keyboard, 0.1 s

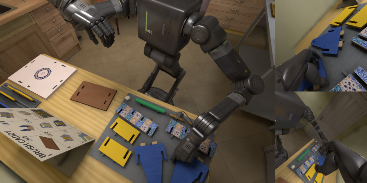R -133 287 430, 15 99 -8, 95 -17 -25, 46, tips 15 17 124, 21 77 125, 4 78 126, -12 78 122, -28 80 109. L 183 691 116, 0 100 0, 66 0 75, 47, tips 15 -3 125, 15 -86 125, 6 -44 68, -10 -40 60, -21 -40 54. Base. Camera 720, -1 82 57, 100 1 0

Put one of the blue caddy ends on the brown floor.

R> x1 L> x15 middle 0 0 -1 ring 0 -1 -2
